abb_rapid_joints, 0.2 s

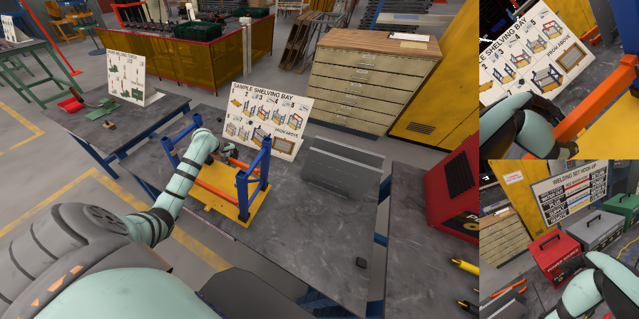R joints 68 137 -44 130 -77 53 -90, 381 -348 1264, 49 66 -57, 59 -73 -34, 81, tips 13 -10 103, 18 89 104, 3 90 105. L joints 18 24 13 96 58 -90 23, 508 357 841, 0 -11 -99, -100 3 0, 33, tips 13 -16 104, 18 -62 105, 3 -62 105. Torso joints 277. Base. Head 32 43. Camera 108 43 1403, 55 38 -74, 52 -85 -5
T_ROB_R: MoveAbsJ [68.0,137.4,-43.6,130.4,-77.3,52.7,-90.3], vmax, fine, tool0;
T_ROB_R: g_MoveTo 80.6;
T_ROB_R: Set_thumb [12.7,-10.4,103.3];
T_ROB_R: Set_index [17.8,89.0,104.3];
T_ROB_R: Set_middle [3.4,89.7,105.3];
T_ROB_L: MoveAbsJ [17.6,23.7,12.8,95.9,57.9,-90.0,22.9], vmax, fine, tool0;
T_ROB_L: g_MoveTo 33.3;
T_ROB_L: Set_thumb [12.8,-16.3,104.2];
T_ROB_L: Set_index [17.8,-62.0,105.0];
T_ROB_L: Set_middle [3.3,-62.4,105.0];
Set_torso [276.6];
Set_base [0.0,0.0,0.0];
Set_head [31.6,43.4];

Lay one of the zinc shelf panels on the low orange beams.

T_ROB_R: Set_thumb [12.6,-10.3,103.3];
T_ROB_R: Set_middle [3.4,89.6,105.3];
T_ROB_L: MoveAbsJ [17.7,23.9,13.0,96.6,58.4,-91.0,23.6], vmax, fine, tool0;
T_ROB_L: g_MoveTo 33.4;
T_ROB_L: Set_thumb [13.0,-16.5,104.2];
T_ROB_L: Set_index [17.8,-62.1,105.0];
T_ROB_L: Set_middle [3.4,-62.1,104.9];
